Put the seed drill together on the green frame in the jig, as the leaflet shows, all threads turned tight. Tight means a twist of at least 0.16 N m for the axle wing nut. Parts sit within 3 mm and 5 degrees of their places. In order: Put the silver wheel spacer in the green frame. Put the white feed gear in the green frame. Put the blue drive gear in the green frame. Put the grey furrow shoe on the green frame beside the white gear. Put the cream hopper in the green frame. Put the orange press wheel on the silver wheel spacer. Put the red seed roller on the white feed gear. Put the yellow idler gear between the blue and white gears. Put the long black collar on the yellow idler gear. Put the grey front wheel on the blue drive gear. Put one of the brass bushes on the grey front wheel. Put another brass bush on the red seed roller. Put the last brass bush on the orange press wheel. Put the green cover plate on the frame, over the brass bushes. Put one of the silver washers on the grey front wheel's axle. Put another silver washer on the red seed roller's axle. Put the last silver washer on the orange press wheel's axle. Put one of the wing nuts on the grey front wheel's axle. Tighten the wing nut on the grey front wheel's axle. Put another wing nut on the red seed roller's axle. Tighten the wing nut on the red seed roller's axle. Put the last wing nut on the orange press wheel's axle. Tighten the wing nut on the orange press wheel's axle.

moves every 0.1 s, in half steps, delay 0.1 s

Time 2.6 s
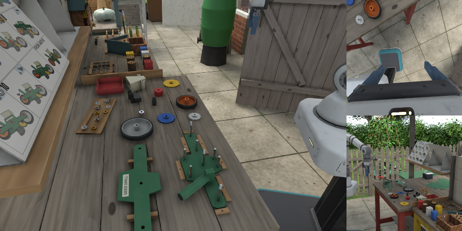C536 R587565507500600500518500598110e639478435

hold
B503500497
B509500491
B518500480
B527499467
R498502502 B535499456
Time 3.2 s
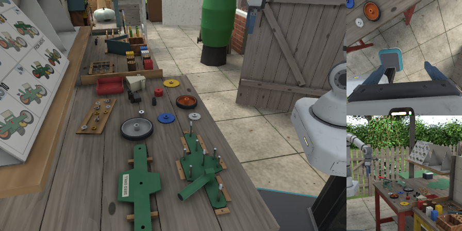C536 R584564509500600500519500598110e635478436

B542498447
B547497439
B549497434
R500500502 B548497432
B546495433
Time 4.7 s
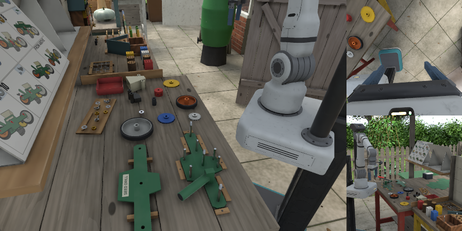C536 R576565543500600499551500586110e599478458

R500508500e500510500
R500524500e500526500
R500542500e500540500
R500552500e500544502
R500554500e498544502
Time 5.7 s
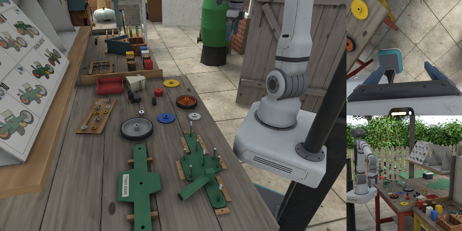C536 R576583543500600499551500586110e599495458

hold
hold
hold
R500502500
R500502498500500500460
R490504490500498500460
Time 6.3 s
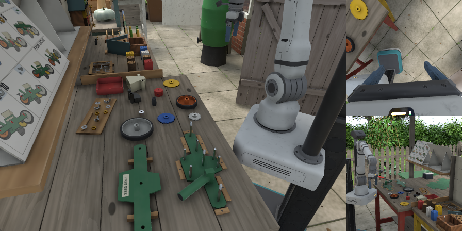C536 R576584543500600499551500586110e599498458

R475508479500494500460
R451514461500490500460
R432520447500488500460
R422522437500486500460
R416524432500484500461
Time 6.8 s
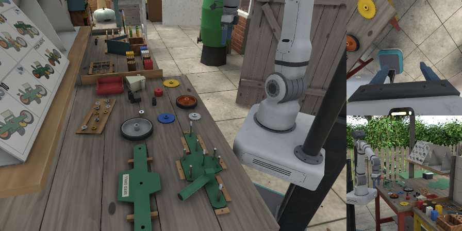C536 R566587535501600500545500589081e598497454

R414526430500482502500
R412526430498482502500
R414524430498484500500
R414526430498484500500
R412526430500484502500
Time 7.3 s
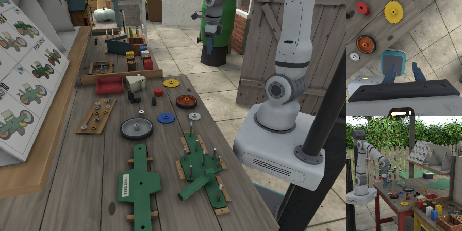C536 R544594517501600500531500595042e595497450

R412524432500482502500
R414524430498482500500
R414526430498484500500
R412526430498484502500
R412526430498484502500
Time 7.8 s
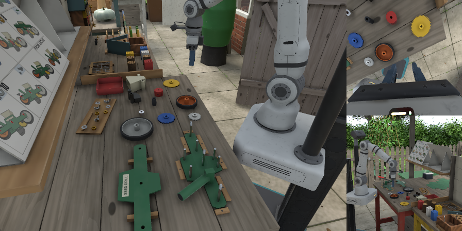C536 R521600498501600500516500599042e587498450

R412526430498482502500
R412526430500482500500
R412524430500484500500
R412526430498484502500
R412526432498484502500
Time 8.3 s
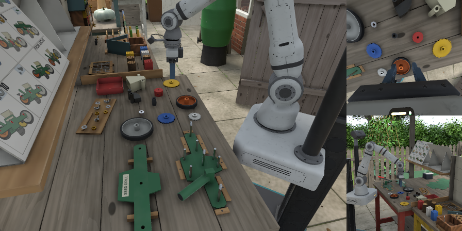C536 R499607479501600500500500600042e573502450

R412526432498484502500
R412526430500482500500
R416530432500482500500
R429542443498486502500
R446554458498490502500
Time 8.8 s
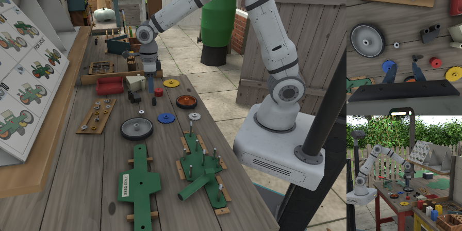C536 R476614461501600500485500599042e555509446

R466554474
R485546487500498500500
R495532497
R500520500
hold
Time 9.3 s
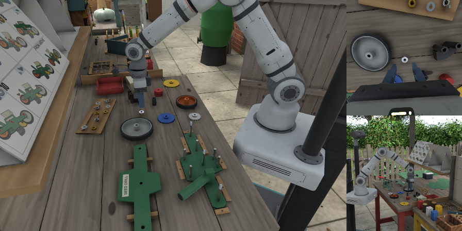C536 R468627454501600500480500598042e544516445

hold
hold
hold
hold
R500510500500500500491
R498522502
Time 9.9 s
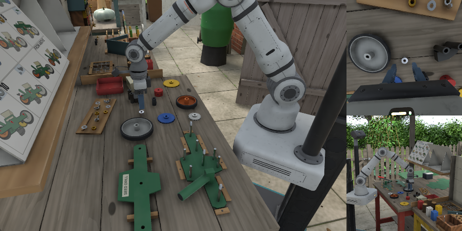C536 R468628454501600500480500598042e544517445

R496534503
R498540502
R500536500
R500526500
R500518500
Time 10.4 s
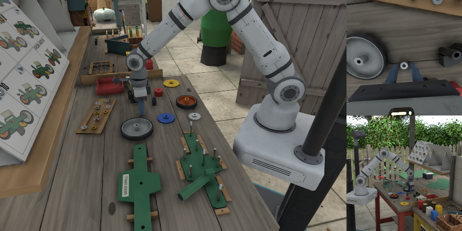C536 R467637455501600500480500598033e540520445

R500510500
R500504500
hold
hold
R500500500500498500466
hold
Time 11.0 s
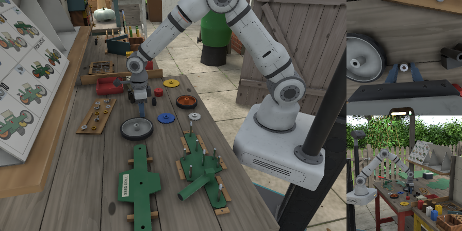C536 R467639455501600500480500598033e539521446

hold
hold
hold
hold
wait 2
R500484500
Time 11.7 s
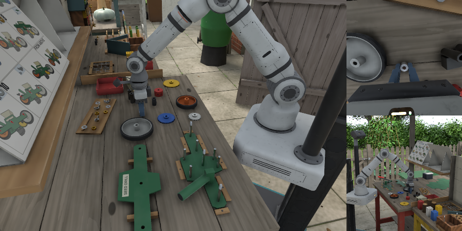C536 R467639455501600500479500598021e538521446

R500464498
R502434498
R506414491
R518412470
R534426446
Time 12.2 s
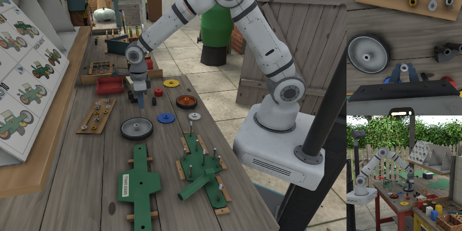C536 R468627454500600500479500598021e544516445

R546454425
R553480411
R556496405
R556498405
R558498406
